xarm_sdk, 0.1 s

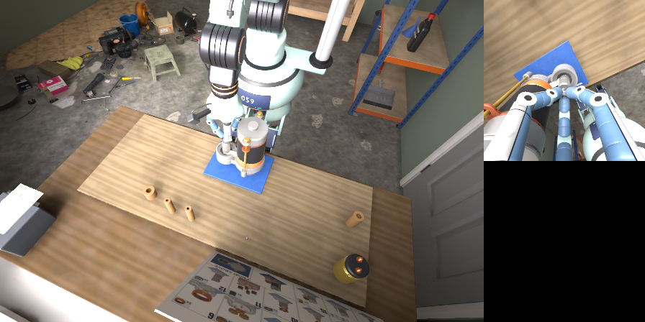R 390 30 945, 0 0 -100, -86 -51 0, 6, tips 0 -12 146, 10 6 147, -9 5 146. Base. Camera 782 206 1438, -54 -17 -82, -36 93 4
arm.set_servo_cartesian([390.1, 29.6, 945.2, -179.8, 0.0, -59.3])
arm.set_gripper_position(38)
arm.move_thumb(0.0, -11.6, 146.0)
arm.move_index(9.7, 5.6, 146.6)
arm.move_middle(-9.2, 5.5, 146.4)
base.move(0.0, 0.0, 0.0)

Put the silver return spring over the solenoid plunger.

arm.set_servo_cartesian([390.0, 29.6, 940.6, -179.8, 0.0, -59.3])
arm.set_gripper_position(0)
arm.move_thumb(0.0, -2.8, 141.5)
arm.move_index(-2.5, -2.2, 139.5)
arm.move_middle(2.5, -1.6, 139.4)
